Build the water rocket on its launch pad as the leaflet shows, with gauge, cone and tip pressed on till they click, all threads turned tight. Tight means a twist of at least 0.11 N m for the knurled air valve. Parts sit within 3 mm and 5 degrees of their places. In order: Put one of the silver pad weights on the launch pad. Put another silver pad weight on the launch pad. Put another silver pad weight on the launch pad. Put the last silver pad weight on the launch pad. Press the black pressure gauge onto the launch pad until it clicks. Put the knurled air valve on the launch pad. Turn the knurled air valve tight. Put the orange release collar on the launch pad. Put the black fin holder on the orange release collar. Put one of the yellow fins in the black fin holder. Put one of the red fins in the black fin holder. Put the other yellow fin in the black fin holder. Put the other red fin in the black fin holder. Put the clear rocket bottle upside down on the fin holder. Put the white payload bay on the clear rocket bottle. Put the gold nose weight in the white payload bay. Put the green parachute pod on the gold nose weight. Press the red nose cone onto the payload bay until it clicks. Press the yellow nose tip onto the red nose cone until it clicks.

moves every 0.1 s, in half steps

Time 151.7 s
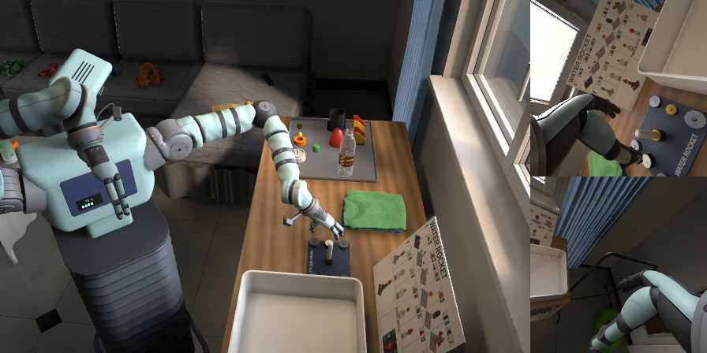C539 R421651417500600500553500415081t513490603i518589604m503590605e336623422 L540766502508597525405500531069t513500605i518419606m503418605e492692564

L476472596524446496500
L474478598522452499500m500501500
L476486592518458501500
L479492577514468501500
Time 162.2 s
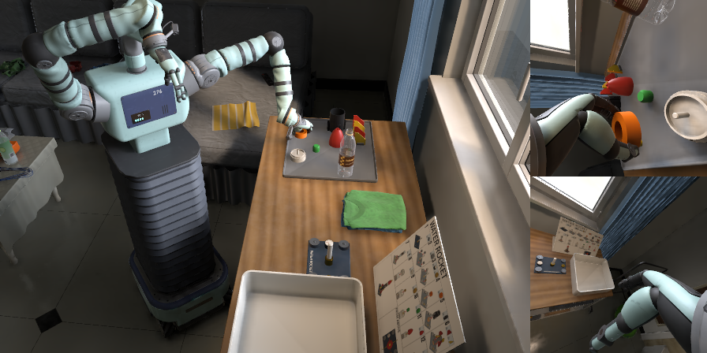C539 R433651527500600500553500415081t513490603i518589604m503590605e349623532 L533783668487585551403500475048t512492604i518432605m504432605e502682677

L493458400500524500500
L493464398500526500500m500505499
L491470396500526500500t501489499i499506499
L491474394500526500500t501488499
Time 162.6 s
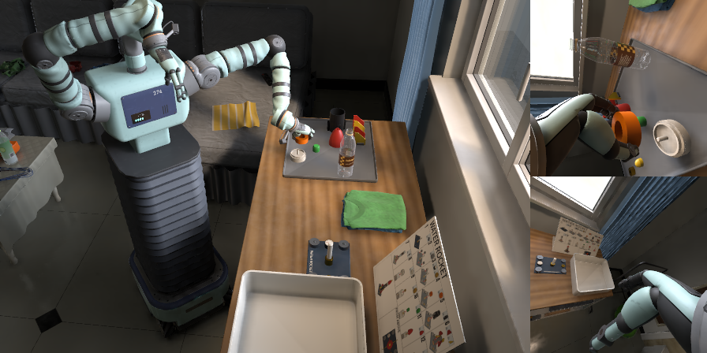C539 R434651527500600500553500415081t513490603i518589604m503590605e349623532 L532776645497585553400500494048t513492604i518432605m503431605e504687675

L493476394500526500500
L493478394500526500500
L491482398500526500500
L492484404498524500500
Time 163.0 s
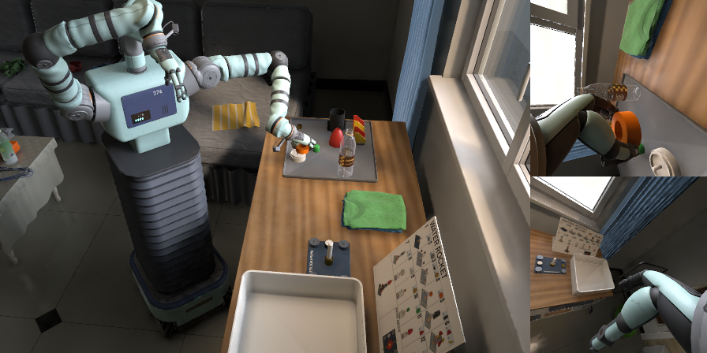C539 R434651527500600500553500415081t513490603i518589604m503590605e349623532 L531771622508584553401500514048t513492604i518432605m503431605e506702670

L493486418498522500500
L494490436500518500500
L495494458500512498500t500489499i500506500
L497496482
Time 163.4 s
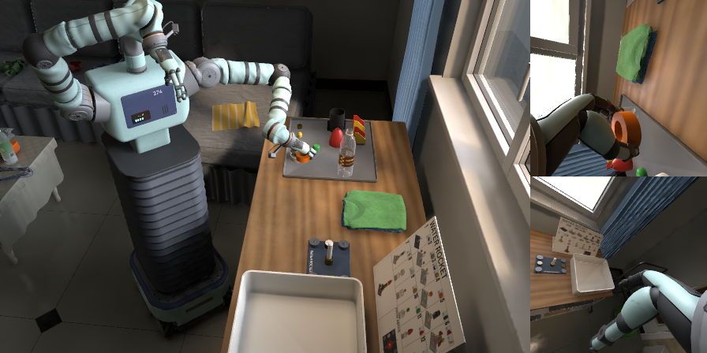C539 R434651527500600500553500415081t513490603i518589604m503590605e349623532 L531770607515584552404500527048t513492604i518432605m503431605e508710662

L496496498498500500500
hold
hold
hold
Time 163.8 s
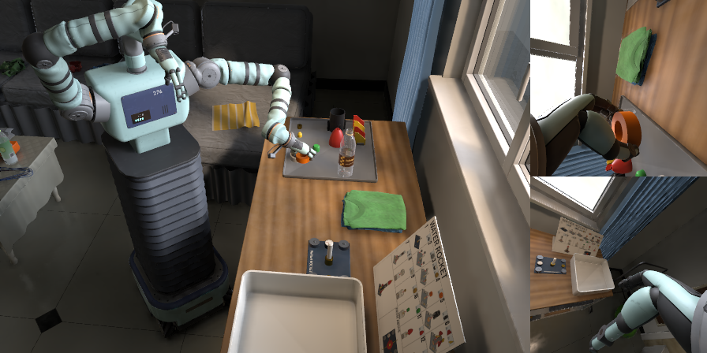C539 R434651527500600500553500415081t513490603i518589604m503590605e349623532 L531770607515585551404500527048t513492604i518432605m503431605e508710662

hold
B509501500
B523503501
B537504501
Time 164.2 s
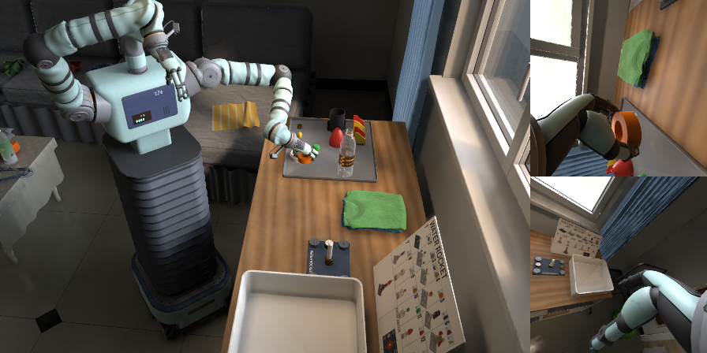C539 R436650524500600499553499415081t513490603i518589604m503590605e352623529 L534769603515585550404501527048t513492604i518432605m503431605e511711659

B546505501
B548506501
R502500494 B544505501
B535504500
